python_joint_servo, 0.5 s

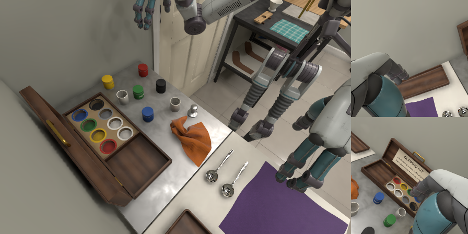R joints 17 43 43 128 58 -114 1, 426 -556 344, 0 0 -100, 100 0 0, 119, tips 21 -14 152, 30 130 154, 6 130 155. L joints 87 27 -69 109 47 -98 70, 681 -28 342, 0 0 -100, -100 0 0, 119, tips 22 14 152, 30 -130 154, 6 -130 154. Torso joints 554. Base. Camera 956 -189 674, -51 -23 -83, -52 85 8
right.servo_j([0.296, 0.746, 0.755, 2.228, 1.014, -1.994, 0.018])
right.gripper.move(0.119)
right.move_thumb(0.021, -0.014, 0.152)
right.move_index(0.030, 0.130, 0.154)
right.move_middle(0.006, 0.130, 0.155)
left.servo_j([1.526, 0.472, -1.199, 1.904, 0.823, -1.709, 1.228])
left.gripper.move(0.119)
left.move_thumb(0.022, 0.014, 0.152)
left.move_index(0.030, -0.130, 0.154)
left.move_middle(0.006, -0.130, 0.154)
torso.move(0.554)
base.move(0.000, 0.000, 0.000)

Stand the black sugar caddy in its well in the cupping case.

right.servo_j([0.293, 0.745, 0.761, 2.227, 1.016, -1.995, 0.014])
left.servo_j([1.527, 0.469, -1.200, 1.906, 0.821, -1.713, 1.231])
base.move(0.050, 0.055, -0.181)
